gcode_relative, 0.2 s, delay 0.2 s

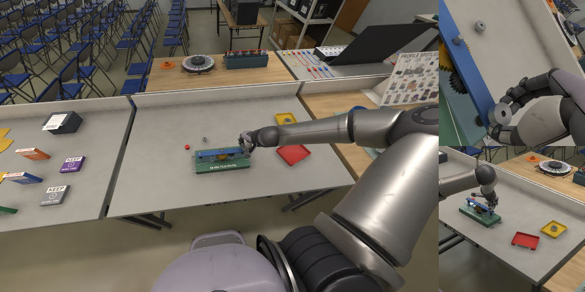R 480 -175 904, 0 0 -100, 94 33 0, 22, tips 14 21 104, 20 57 106, 6 55 104, -8 36 47. Base. Head -8 55. Camera 123 -12 1450, 57 -8 -82, -14 -99 0

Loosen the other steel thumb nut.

G91 G1 X0.0 Y0.0 Z0.0 A0.0 B0.0 C0.0 S34.9
M100 (index) 0.1 -1.2 0.8
M100 (middle) 0.0 -0.6 1.0
M100 (ring) 0.0 -1.3 2.6
